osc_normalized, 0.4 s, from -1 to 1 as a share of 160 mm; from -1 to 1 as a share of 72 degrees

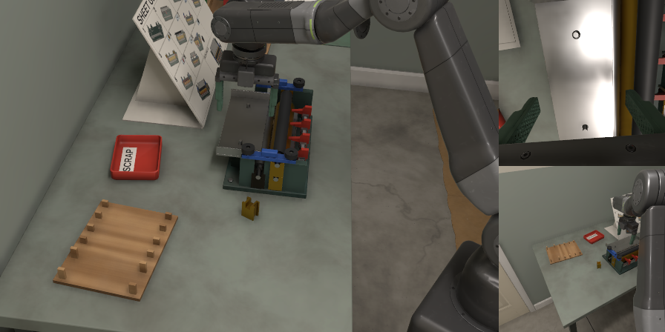R 671 -51 115, 0 0 -100, -87 -50 0, 100. Base. Camera 2 912 901, 44 -64 -63, -80 -59 5

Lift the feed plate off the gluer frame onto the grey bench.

[0.009, -0.014, -0.218, 0.000, 0.001, -0.002, -0.82, 0.000, 0.000, 0.000]
